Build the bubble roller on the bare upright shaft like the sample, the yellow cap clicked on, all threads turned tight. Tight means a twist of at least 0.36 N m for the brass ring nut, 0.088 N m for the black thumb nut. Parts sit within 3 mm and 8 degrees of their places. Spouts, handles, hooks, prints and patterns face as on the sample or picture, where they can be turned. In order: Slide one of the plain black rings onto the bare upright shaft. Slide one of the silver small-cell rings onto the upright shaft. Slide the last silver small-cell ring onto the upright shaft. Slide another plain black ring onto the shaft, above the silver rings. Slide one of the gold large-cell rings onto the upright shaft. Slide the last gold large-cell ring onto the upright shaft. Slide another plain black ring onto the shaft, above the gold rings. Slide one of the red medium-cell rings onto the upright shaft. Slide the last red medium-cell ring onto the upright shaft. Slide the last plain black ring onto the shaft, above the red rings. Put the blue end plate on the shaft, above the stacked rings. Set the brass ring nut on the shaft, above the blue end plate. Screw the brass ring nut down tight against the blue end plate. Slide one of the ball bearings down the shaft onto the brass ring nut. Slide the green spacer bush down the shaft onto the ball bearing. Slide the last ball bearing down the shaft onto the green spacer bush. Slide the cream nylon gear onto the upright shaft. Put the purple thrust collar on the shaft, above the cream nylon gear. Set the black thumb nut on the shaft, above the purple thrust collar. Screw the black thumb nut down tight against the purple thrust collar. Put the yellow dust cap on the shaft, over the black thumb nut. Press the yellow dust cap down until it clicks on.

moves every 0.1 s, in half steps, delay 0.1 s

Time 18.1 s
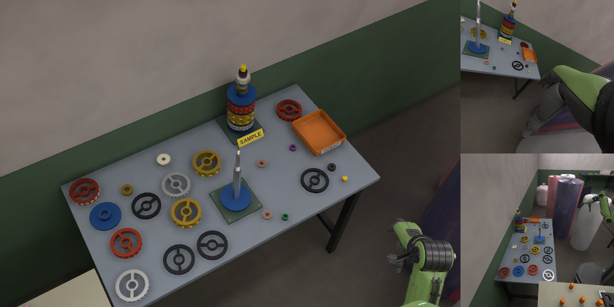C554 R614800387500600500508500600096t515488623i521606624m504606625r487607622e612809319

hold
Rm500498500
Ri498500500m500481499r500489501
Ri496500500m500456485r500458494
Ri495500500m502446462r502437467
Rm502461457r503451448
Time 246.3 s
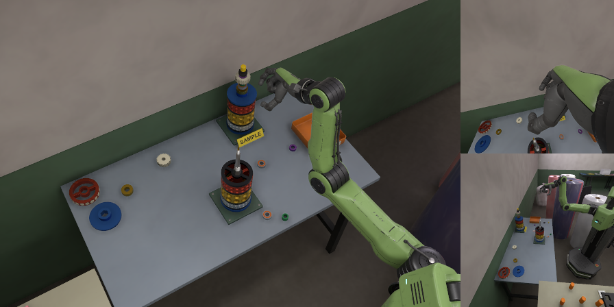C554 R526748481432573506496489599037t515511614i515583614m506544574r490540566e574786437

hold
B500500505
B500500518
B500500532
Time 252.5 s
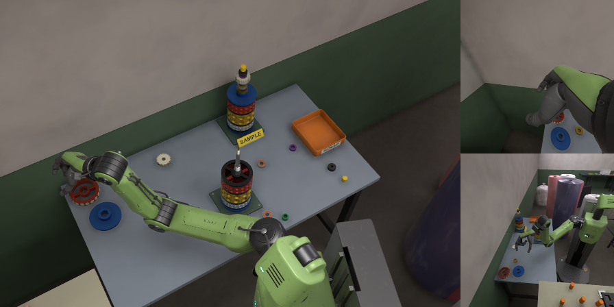C554 R386789437440578480457490590037t515511624i515583625m506544574r490540566e454820427

R512598517500512494500t500499500
R512598517500512494500t500501500
R512598517500512494500
R512600517500510494500r500500499
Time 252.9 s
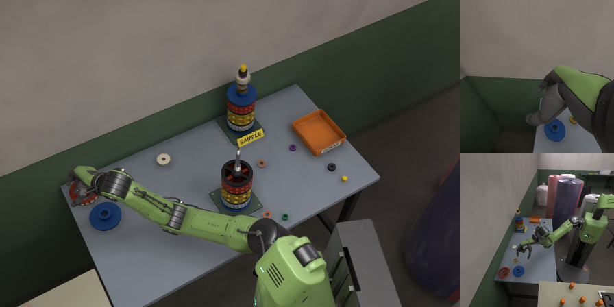C554 R388811441442580486466492594038t515510624i515583625m506544574r490540567e462835432

R513598519500510494500
R513598519498510494500
R515596518498510494500
R515598520498510494500
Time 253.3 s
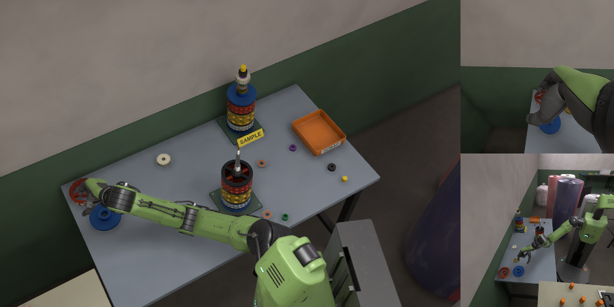C554 R391833445445583490473494596037t515511624i515583625m506544574r490540566e473848437

R515598520499508496500
R516598522499508496500
R516598522496508495500
R515596525496508495500
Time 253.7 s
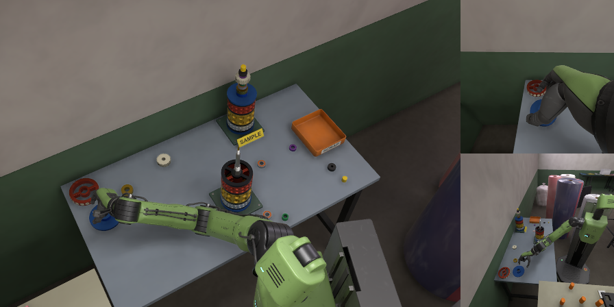C554 R395854450447584493479496598037t515511624i515583625m506544574r490540566e485856441

R512596530496508495500
R507592534497508497500
R501574534497506499500
R497550528497504499500
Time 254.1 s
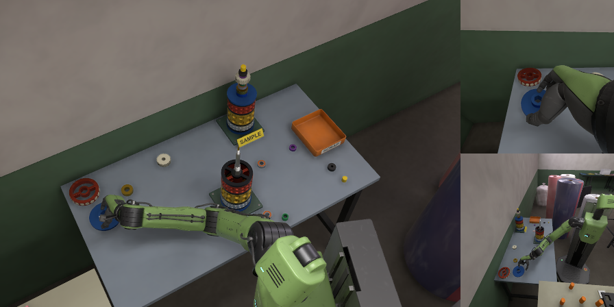C554 R397875457449586493485499599037t515511624i515583625m506544574r490540566e494861443

R498526518
hold
R500498500500500500500
R500498500
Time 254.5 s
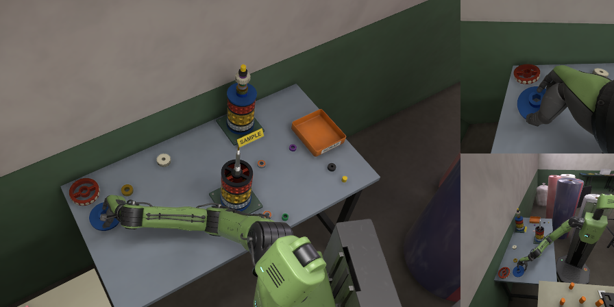C554 R396880460449586493487500599037t515511624i515583625m506544574r490540566e495862443

R499500503
R494504521501504502500
R489508537501506502500
R489518537501506502500
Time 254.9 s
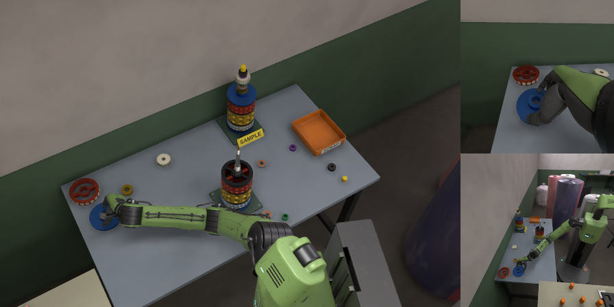C554 R395881463448585494488499599037t515511624i515583625m506544574r490540566e495861444

R493530530499504503500
R498532518499500503500
R500532506500496500500
R501528502500496500500
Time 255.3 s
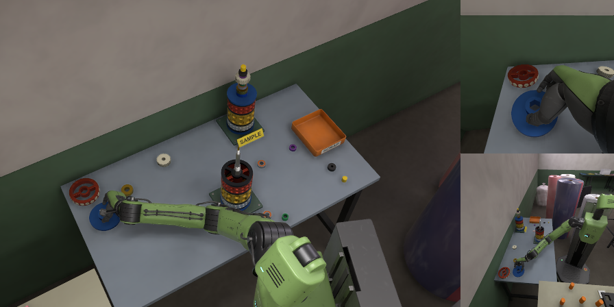C554 R394887468447585495490500599037t515511624i515583625m506544574r490540566e495860444

R500522500
R502510499500498500500
hold
R500498500
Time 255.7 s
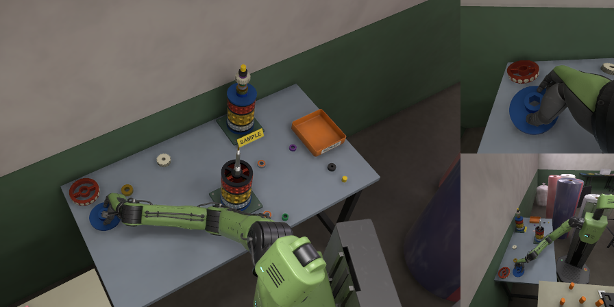C554 R394891468447585494488500599037t515511624i515583625m506544574r490540566e496861444

hold
Rt500504500i500496500
Rt500512500i500488500
Ri500488500
Rt500510500i500490500
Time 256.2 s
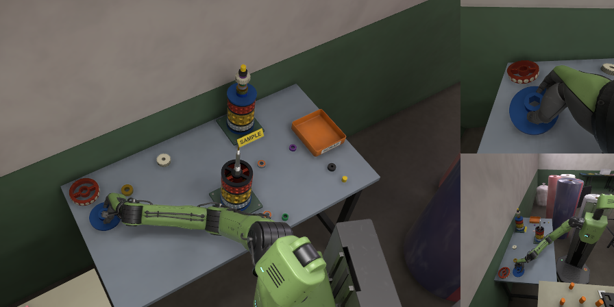C554 R394891468447585494488500599027t515518625i515575626m506544574r490540566e496861444

Rt500501499i500496499
Rt501509498i502488497m500500498r500500498
Rt502518496i503480495m500500497r500500497
Rt502521495i502480495m500500497r500500497
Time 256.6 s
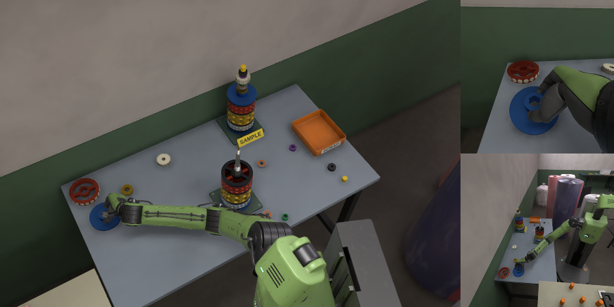C554 R394891468448585494488500599025t515518624i515572625m506544573r490540565e496861444

Rt502523495i502479495m500500497r500500497
R500490500500502500500m500500497r500500497
R500478500500504500500m500500497r500500497
R499464498500504500500m500500497r500501497
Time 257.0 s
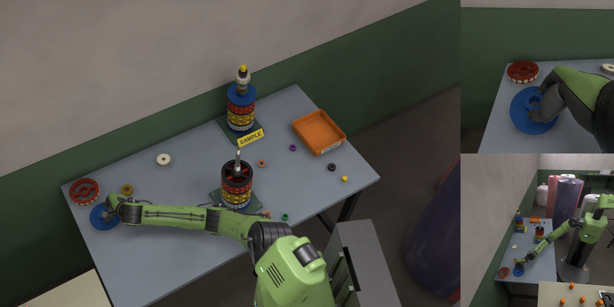C554 R394890469448585494489500599023t514520624i515572625m506544569r490540561e496861444

R501456497500506500500
R502456499500506500500t503521495i503478494m500500497r500501498
R500462500500506500500
R500478500m500501497r500501498
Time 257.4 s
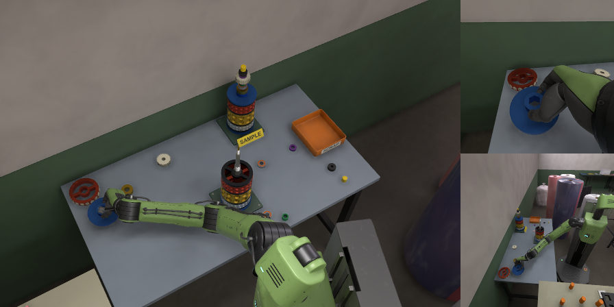C554 R394881468447585496493500600023t515520624i515572625m506544565r490541558e494859445

hold
hold
R500498500
R499494498
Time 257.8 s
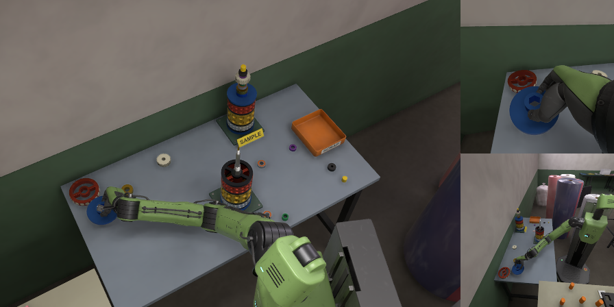C554 R394879468447585497494500600024t515520624i515572625m506545563r490542556e493859445

R499488498e500490500
R500482500e502482499
R500474500e502474499
R502468499e502468499
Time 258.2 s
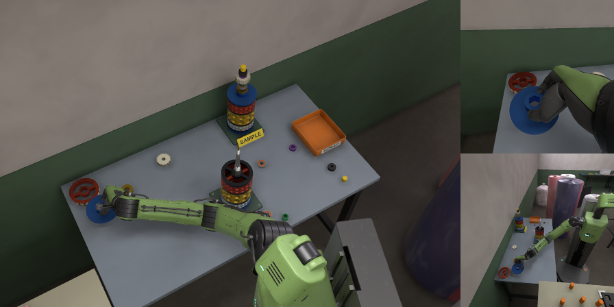C554 R394876468447585497494500600024t515520624i515572625m506545563r490542556e493856445

R502462499e502462499
R502456499e500458500
R500450500e498456501
R500444500e496454501
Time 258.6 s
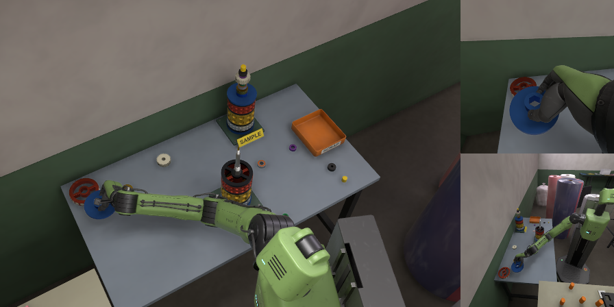C554 R394867468447585497494500600024t515520624i515572625m506545563r490542556e493848445

R499448498e498454501
R499452498e500456500
R502456499e500458500
R502454499e501458502
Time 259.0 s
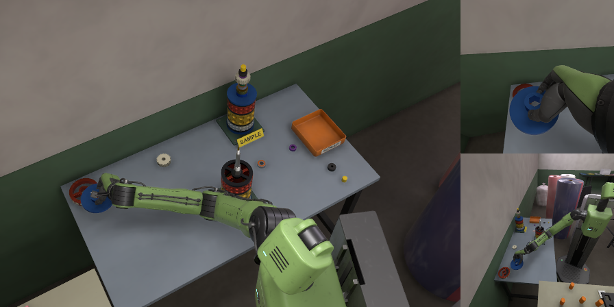C554 R394856468447585497494500600024t515520624i515572625m506545563r490542556e493838445

R500456500e500458500
R500454500e500456500
R500456500e500458500
R502458499e500458500
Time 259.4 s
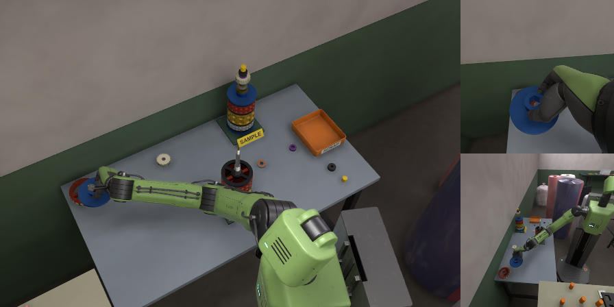C554 R394847468447585497494500600024t515520624i515572625m506545563r490542556e493829445

R502456499e500458500
R500454500e500456500
R500452500e500456500
R502456499e500456500
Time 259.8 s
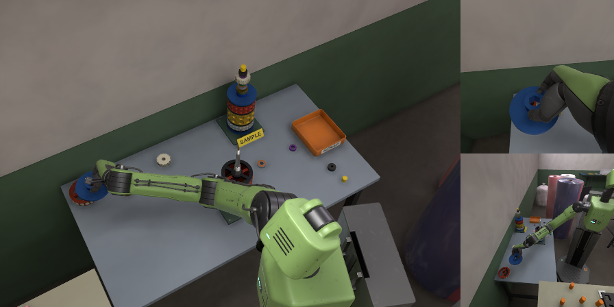C554 R394837469447585497494500600024t515520624i515572625m506545563r490542556e493819445

R502456499e500458500
R500454500e500458500
R499454498e500458500
R499456498e500458500
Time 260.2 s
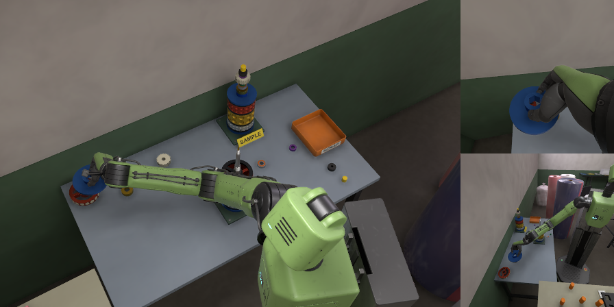C554 R394827468447585497494500600024t515520624i515572625m506545563r490542556e493809445

R502454499e500458500
R502454499e501458502
R500456500e500458500
R500456500e500458500
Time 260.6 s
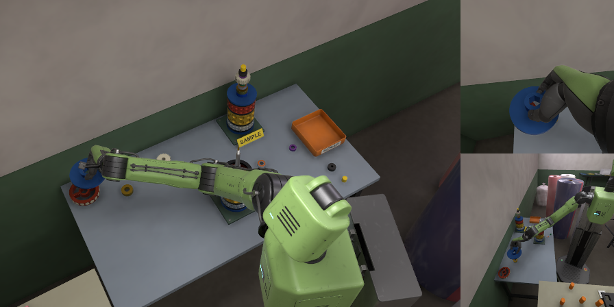C554 R394818468447585497494500600024t515520624i515572625m506545563r490542556e493799445

R500454500e500458500
R502456499e500458500
R502456499e500458500
R501454497e500458500
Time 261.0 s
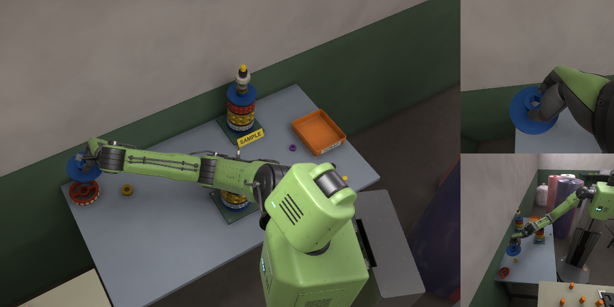C554 R394808469447585497494500600024t515520624i515572625m506545563r490542556e493790445

R499454498e500458500
R500456500e500458500
R500456500e500458500
R500458500e500458500
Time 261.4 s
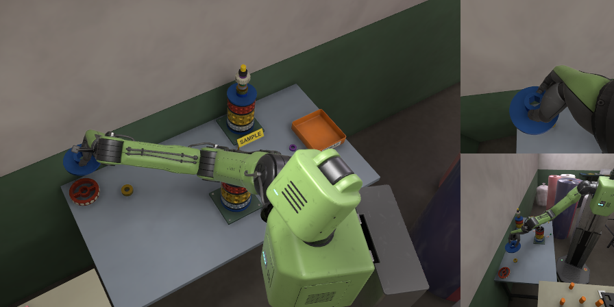C554 R394799468447585497494500600024t515520624i515572625m506545563r490542556e493780445

R502462499e502460499
R502468499e504462499
R499474498e502470499
R499482498e500482500
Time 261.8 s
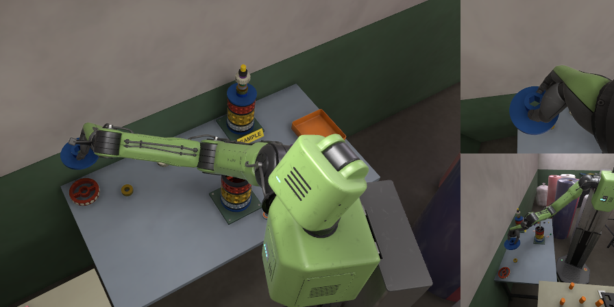C554 R394791469447585497494500600024t515520624i515572625m506545563r490542556e493771445

R499488498e500492500
hold
R500496500
Rt501521495r500501500
hold
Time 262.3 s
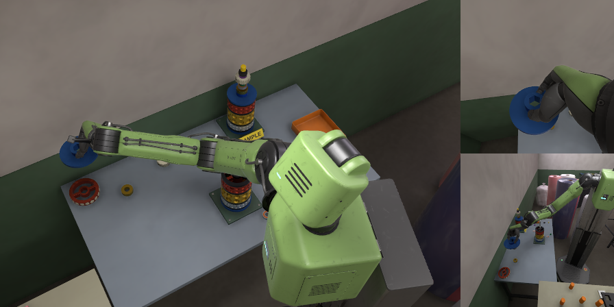C554 R394789468447585497494500600024t515520624i515572625m506545563r490542556e493769445

hold
B500500498
B500500491
B500500478
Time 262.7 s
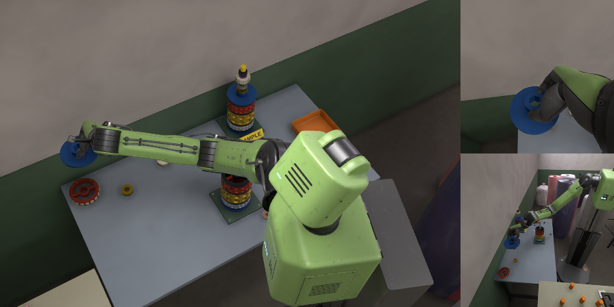C554 R394789469447585497494500600024t514520624i515572625m506545563r490543556e493769445

R503498501 B500500465
B500500453
B500500444
R502498499 B500500436
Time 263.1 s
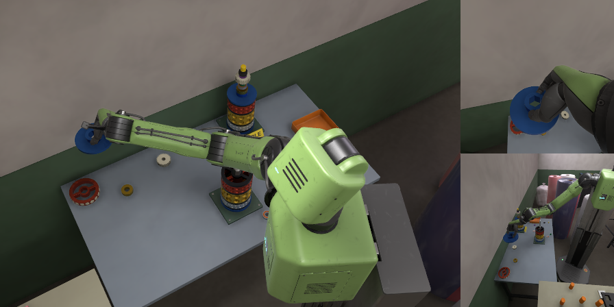C554 R406789484447585502504500600024t514520624i515572625m506545563r490543556e502769450

R502498499 B500500430
Rt503521495 B500500426
B500500425
R502498499 B500500426
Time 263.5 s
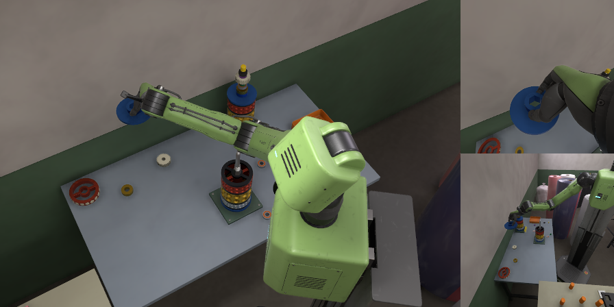C554 R436789512449585513525500597024t514520624i515572625m506545563r490543556e523769459

B500500429
B500500434
B500500441
B500500451
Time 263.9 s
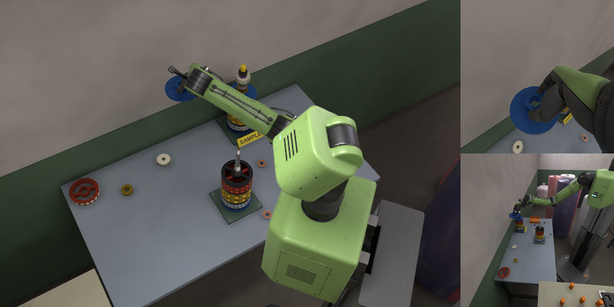C554 R473789533453585524545500589024t514520624i515572625m506545563r490543556e546769463

R499498498 B500500461
R497498497 B500500473
B500500486
R495496497
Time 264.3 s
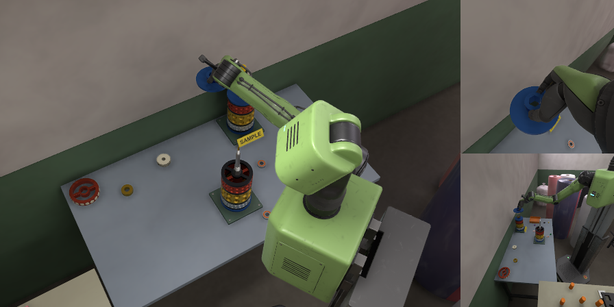C554 R495789542456585530556500583024t514520624i515572625m506545563r490543556e560769463

R497496499
hold
hold
Rt504521495 B500500499
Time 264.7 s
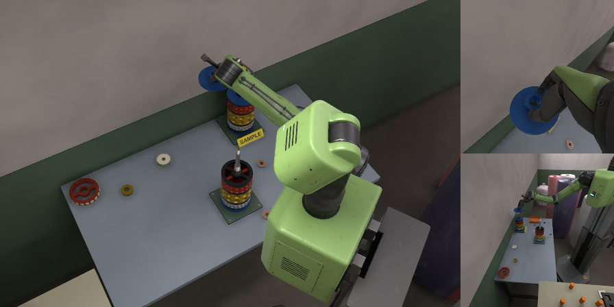C554 R496789542456585530556500583024t514520624i515572625m506545563r490543556e560769463

B500500496
B500500492
B500500492
hold
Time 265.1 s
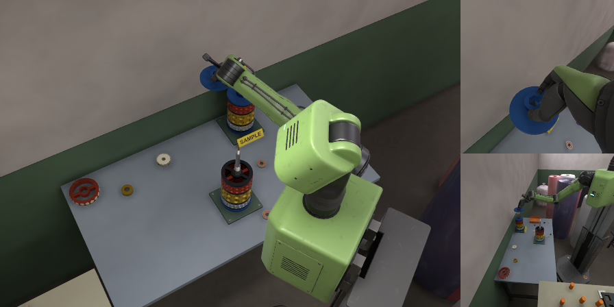C554 R498789543457585530557500582024t515520624i515572625m506545563r490543556e561769463

hold
hold
R500500494
R502504474502498499500
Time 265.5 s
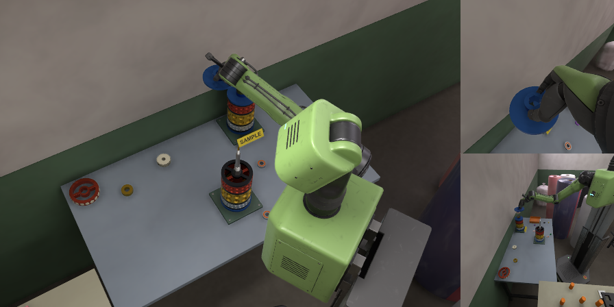C554 R500789543457585531558500582024t515520624i515572625m506545563r490543556e562769462

R506508449502494499500
R511512425504490499500
R514516409504488499500
R518516401503486501500
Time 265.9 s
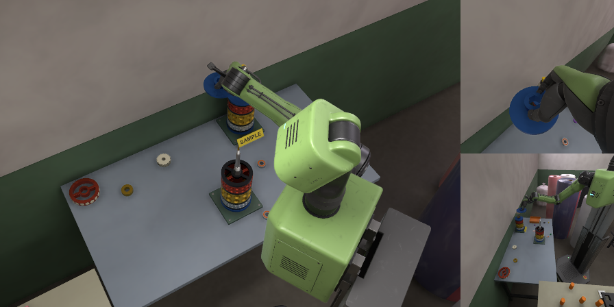C554 R501791533456585530554498584024t515520624i515572625m506545563r490543556e569772459

R517516399503484501500
R519516401500482500500
R522514402500480500500
R524512401500478500500
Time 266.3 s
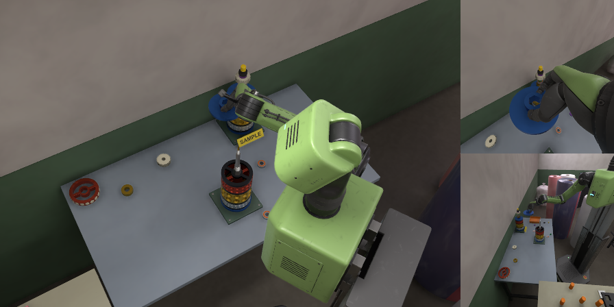C554 R505794512453584526544497590024t515520624i515572625m506545563r490543556e585774452

R526512403498476501500t501521495
R527518404496474501500
R527522411496472501500
R518528441496472501500
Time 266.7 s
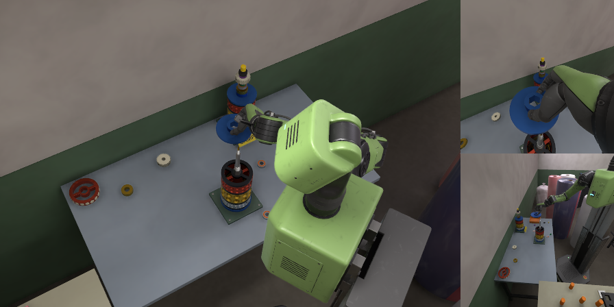C554 R511797491448584517528497596024t515520624i515572625m506545563r490543556e602768447

R509536472498472501500
R503544491498474501500
R501550497498478501500
R500556500500482500500
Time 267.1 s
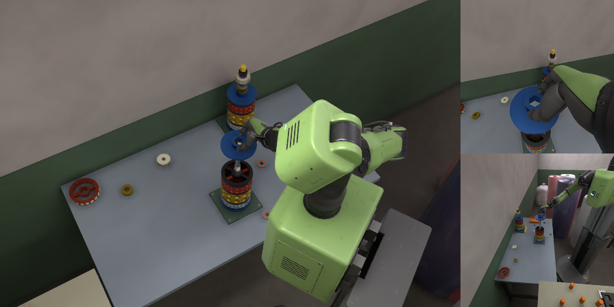C554 R514804482445584505507499600024t514520624i515572625m506545563r490543556e612760447

R500560500500484500500
R500560500500486500500
R500560500500490500500
R500554500500494500500
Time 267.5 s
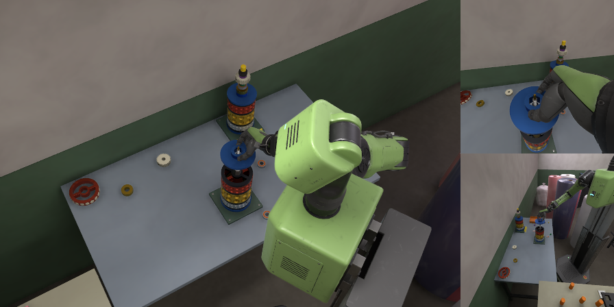C554 R514818482445584497494500600024t514520624i515572625m506545563r490543556e612765440

R500546500500496500500
R500526500
hold
hold
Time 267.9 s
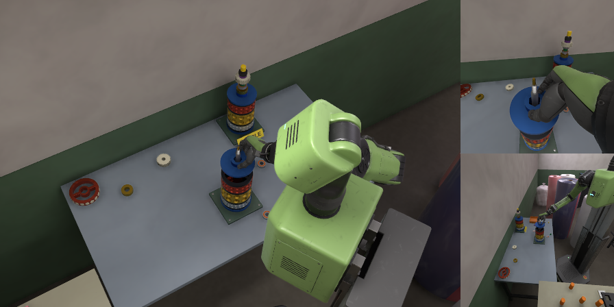C554 R514827482445584495491500600024t514520624i515572625m506545563r490543556e610771434

hold
hold
R500508500500498500500
R500518500
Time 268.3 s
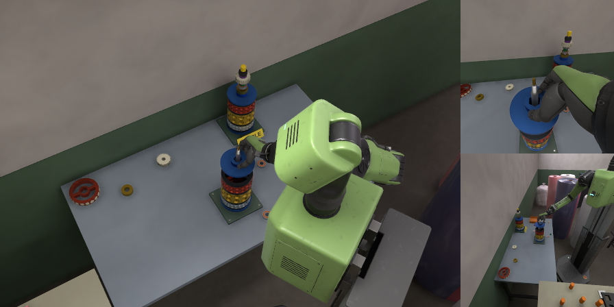C554 R514827482445584495491500600024t514520624i515572625m506545563r490543556e610771434

R500520500
R500520500500498500500
R500522500
R500524500
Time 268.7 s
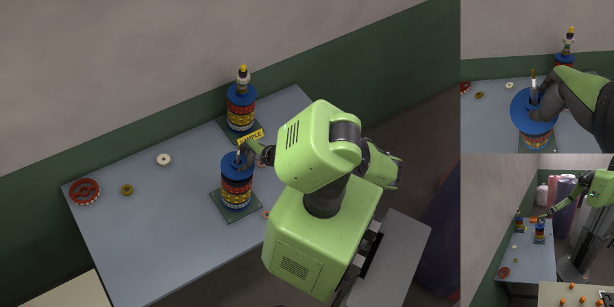C554 R514832482446584495489499599024t514520624i515572625m506545563r490543556e609773432

R500522500500498500500
R500520500
R500518500
R500518500
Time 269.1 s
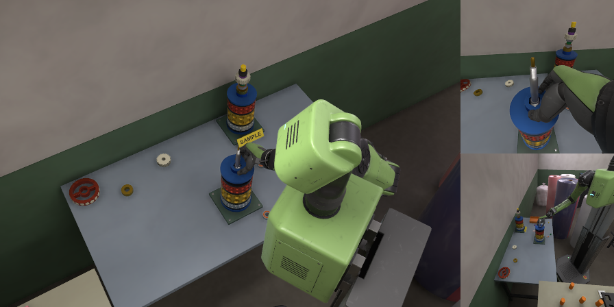C554 R514837482446584494489499599024t514520624i515572625m506545563r490543556e607776429

R498518501502498499500
R500518500
hold
R500502500t504521496
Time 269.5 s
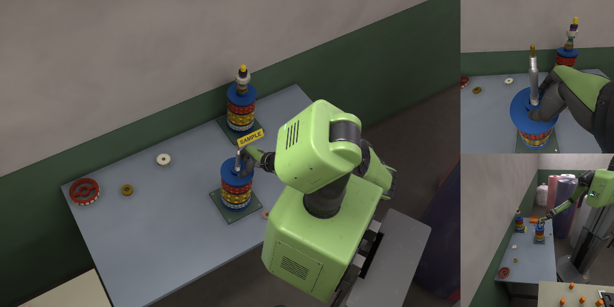C554 R514841482446584494487499599024t514520624i515572625m506545563r490543556e605778427

hold
hold
Rt502516497i502483496
Rt500505499i501494499
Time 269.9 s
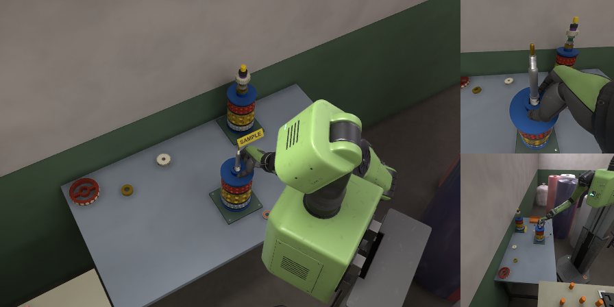C554 R514841482446584494488499599024t515519624i515572625m506545563r490543556e605778427

Rt500499500i500501500
Rt500498500i500502500
Rt500497500i500503500
Rt500496500i500504500
Rt500493500i500508500m500499505r500498504
Rt500495500m500499506r500499505
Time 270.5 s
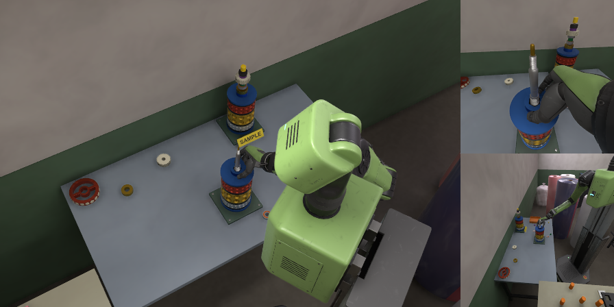C554 R514841482446584494488499599032t515514624i515577625m506545563r490543556e605778427

Rm500500506r500499505
Rm500500506r500499505
R499498498m500500505r500499505
R504482499
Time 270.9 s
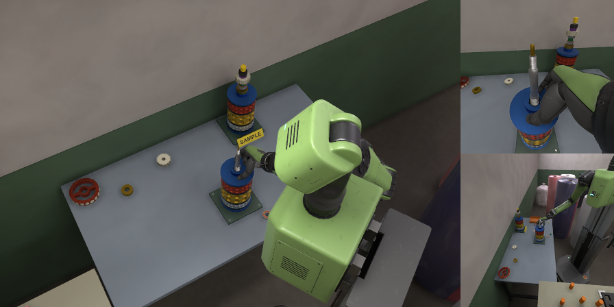C554 R514841482446584494488499599038t515510624i514583625m506544572r490541563e605778427

R511466501m500500502
R534464506500496500500
R552468510500490500500t500501500i501499500
R554476524501488497500t500505500i501495500m500500499
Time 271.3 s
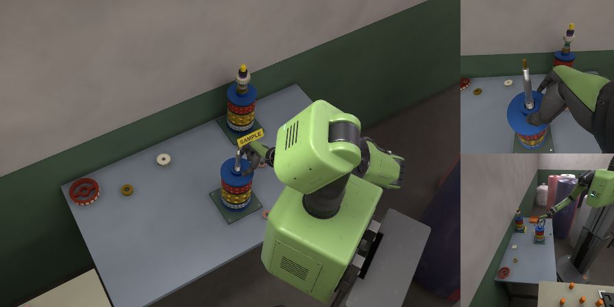C554 R519835483446584493486499599038t515510624i515583625m506544574r490541566e610772432

R541480541504490494500t500501500i500499500m499500500
R506476563511500494500m500500501
R472468579516510497500m500500501
R445460575517514501500
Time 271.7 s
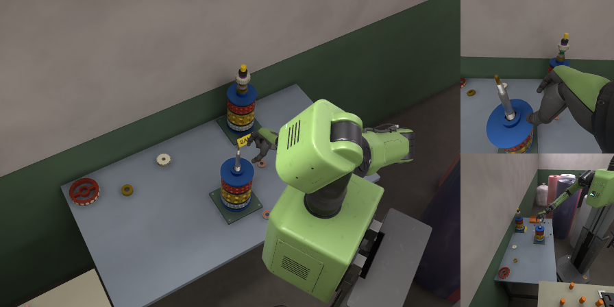C554 R524830494449586496482494598035t515512624i515581625m506544575r490541566e615759444

R425456561516516503500
R411456536509516503500
R400456517505514503500
R396456499501510502500
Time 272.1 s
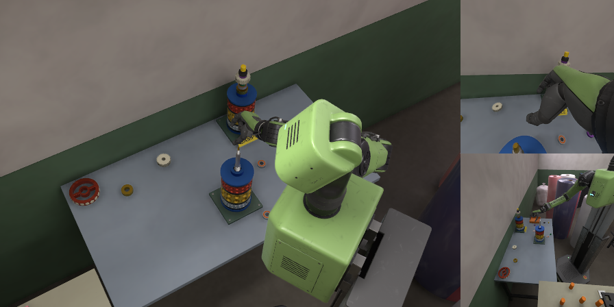C554 R508820505448585510494485599036t515511624i515581625m506544575r490541566e603770444

R396458486496506499500
R397460477493504498500
R399460470489500499500
R403462467487498500500
